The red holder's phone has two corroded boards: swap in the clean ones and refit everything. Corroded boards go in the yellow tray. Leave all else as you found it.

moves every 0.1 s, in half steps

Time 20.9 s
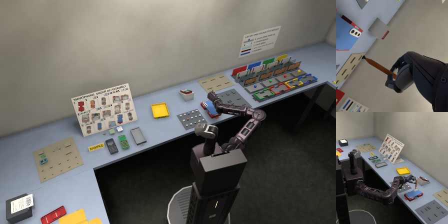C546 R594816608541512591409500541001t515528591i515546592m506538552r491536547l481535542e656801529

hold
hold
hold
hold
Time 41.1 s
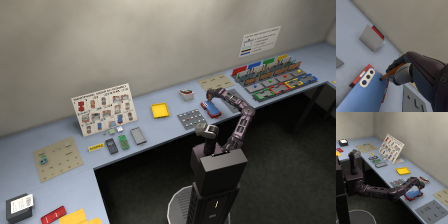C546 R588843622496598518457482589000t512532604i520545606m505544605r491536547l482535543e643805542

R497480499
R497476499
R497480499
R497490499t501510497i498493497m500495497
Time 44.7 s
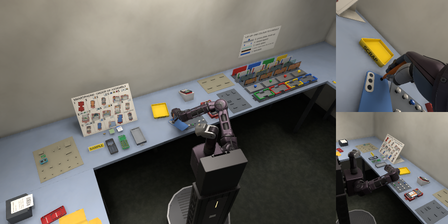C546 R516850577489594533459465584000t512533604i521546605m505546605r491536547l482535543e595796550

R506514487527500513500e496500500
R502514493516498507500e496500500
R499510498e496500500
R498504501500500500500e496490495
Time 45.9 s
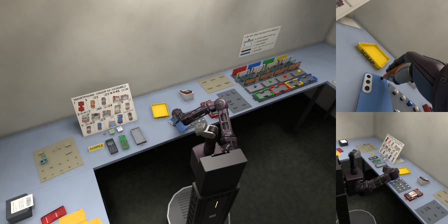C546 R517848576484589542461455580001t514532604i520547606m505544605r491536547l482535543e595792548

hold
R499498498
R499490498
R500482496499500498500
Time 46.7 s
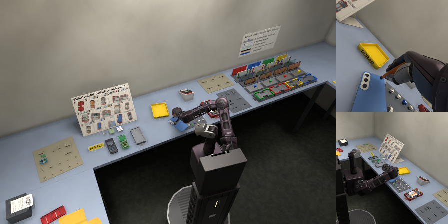C546 R518844573490592538455461581001t513532604i520547606m505545605r491536547l482535543e596788546

R511498468486490475500
R511500463483490472500e497470482
R512500465485490474500e495472483
R510500470487492477500t499509497i499492497
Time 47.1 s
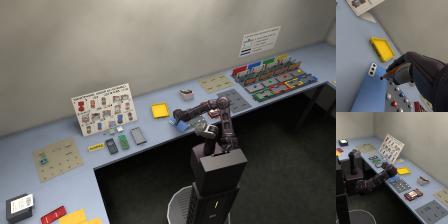C546 R521845567504596528444478580001t513532604i520547606m505545605r491536547l482535543e596783543

R506500478489494483500t499510497
R505500485494496490500i498492497m500496498
R501500491498498494500i498494498
R500500496t501510496i497493497m500494497
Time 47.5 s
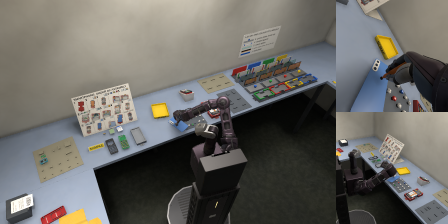C546 R522845564510596525441486580001t512532604i521546606m505546605r491536547l482535543e596781542

hold
hold
hold
hold
hold
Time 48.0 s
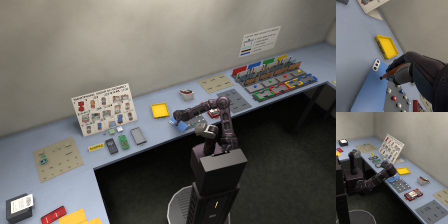C546 R522845564510596525441486580001t513532604i521546606m506545605r491536547l482535543e596781542

R500506500
R500512500
R501516502498500501500
R501516502
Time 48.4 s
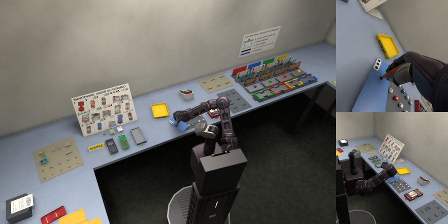C546 R523847564510597524441486580001t513532604i521546606m506545605r491536547l482535543e595782543

R502514499
R501510497
R501508497
R500508500
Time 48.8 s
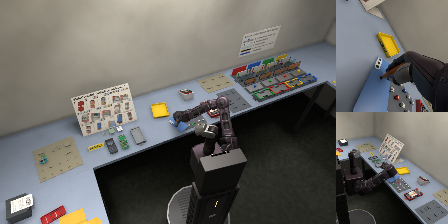C546 R523849564509597524441486580001t513532604i521546606m506545605r491536547l482535543e596784544

R500508500t501512496i498492497m499494497
hold
R500506500
R500502500i497492497
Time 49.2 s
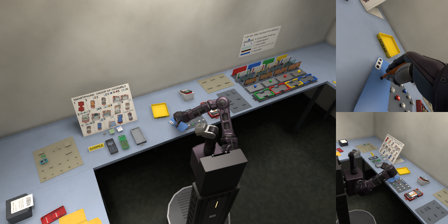C546 R523849564509597524441486580000t513533604i521546606m505545605r491536547l482535543e596784544

R500498500
R500494500
R499488498
R499482498t501508497i498493497m500496498
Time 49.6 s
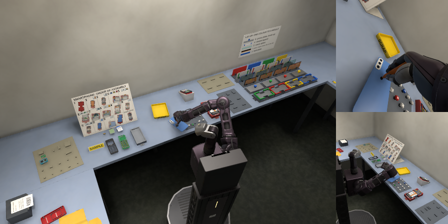C546 R523847564509597524441486580001t513533604i521546606m505545605r491536547l482535543e596783543

R499478498
R499476498e505484490
R499474498i498493498
R499476498
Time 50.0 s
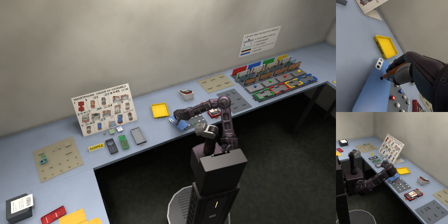C546 R523843564510597524441486580001t513532604i521546606m505545605r491536547l482535543e597781542

R499480498
R499486498
hold
hold
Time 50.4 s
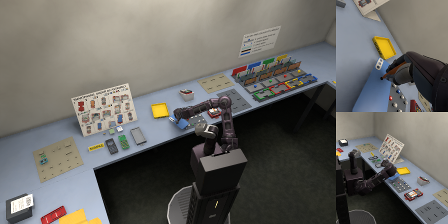C546 R523840564510597524441486580001t513532604i521546606m505545605r491536547l482535543e598780541

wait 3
R497502497501502502500
R495504498500506504500
R490508495497512508500
R487512494496518512500t500508497
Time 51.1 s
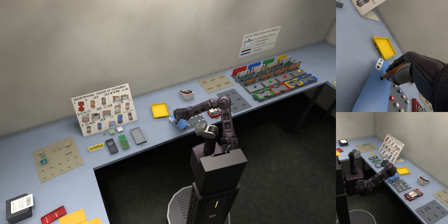C546 R522841564508597523445485582001t513532604i521546606m505545605r491536547l482535543e596780541

R486516493495524515500
R486518493494526517500
R486518493494526517500e477508502
R489520494496524517500e474498495
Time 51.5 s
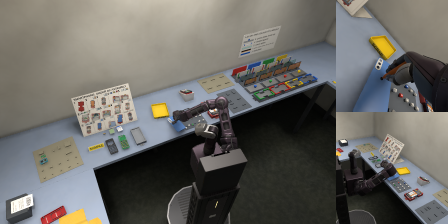C546 R519845563500598518461484591001t512532604i520546606m505545605r491536547l482535543e592782542

R486524493e470492488
R486528491500506504500e471498492
R489526494
R494518496
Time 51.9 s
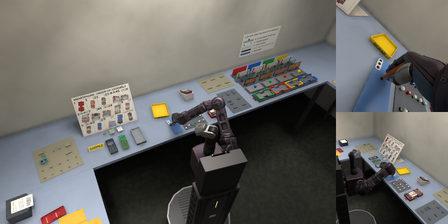C546 R517850562497598517469483593001t512532604i520546606m505545605r491536547l482535543e587782541

R499510498
R501508497502500499500
R502508493514500503500t500510497i498492497
R504508488529500508500t500512496i498491496m500495498
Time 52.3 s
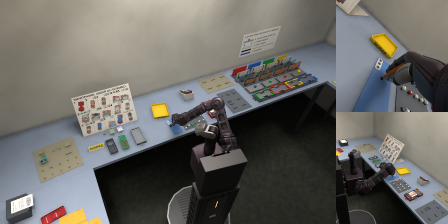C546 R517851561496598521469479593001t512532604i521546606m505545605r491536547l482535543e586782541

R506508483537500511500e467486481
R505510481537498511500i497490496e457480472
R503508486524498506500e465486477
R500506494510500503500m500494497e483496490
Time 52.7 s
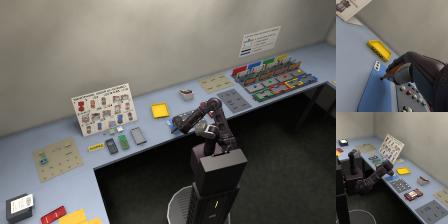C546 R518851559489590542471457585000t512533604i521546606m505546605r491536547l482535543e580779537

R500500500e494494491
R500494500e497486486
R500488500e497478482
R499484498t501510497i497492497e499478481
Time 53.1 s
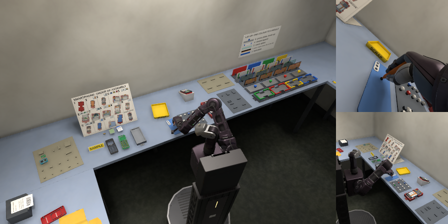C546 R518850559489590542471457585000t512533604i521545606m505546605r491536547l482535543e579777534

R499484498t501508497i498493497m500495498e501482487
R499488498m500496498
hold
hold
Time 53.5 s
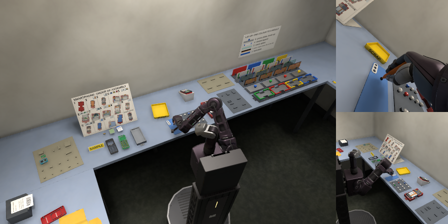C546 R518848559489590542471457585001t512532604i521545605m505546605r491536547l482535543e579774533

hold
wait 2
R502500499
hold
hold
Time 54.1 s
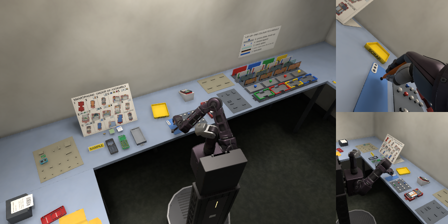C546 R518848559489590542471457585001t512532604i521545605m505546605r491536547l482535543e580775533

hold
R503490503t502509497
R510480509499498498500
R528474523497498497500
R550476538495496498500
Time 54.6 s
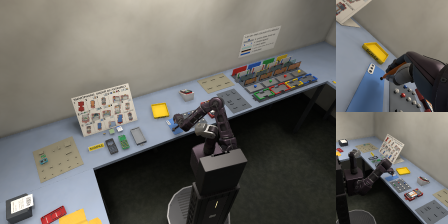C546 R520845561489591541470458585001t512532604i521545605m505546605r491536547l482535543e584773533

R569482555492496497500e603508528
R578488562492496497500
R580492565492496497500t502510497i497492497m500495498e615528525
R580492565494496496500t502511496e615536519
